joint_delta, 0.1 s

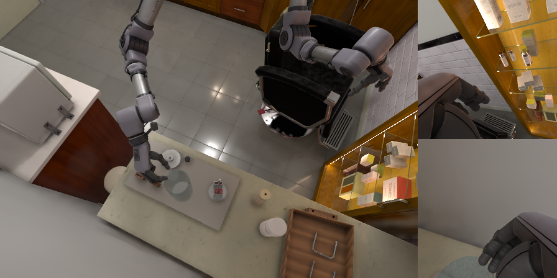R joints 5 40 91 45 -41 45, 573 -474 253, 39 51 -77, 83 -56 5, 23, tips 15 27 124, 22 66 125, 5 65 125, -11 40 66, -27 38 59. L joints 37 -12 88 -49 -112 72, 557 285 379, 11 -5 -99, -5 -100 5, 96, tips 15 12 123, 26 -105 124, 5 -106 125, -16 -106 122, -40 -102 103. Torso joints 680. Base. Camera 829 -397 1054, -37 13 -92, 33 94 0

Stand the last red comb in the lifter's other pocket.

R433565483558580521500t500500500i500500500m500499500r500500500l500500500 L500500499499501500500 B500500500
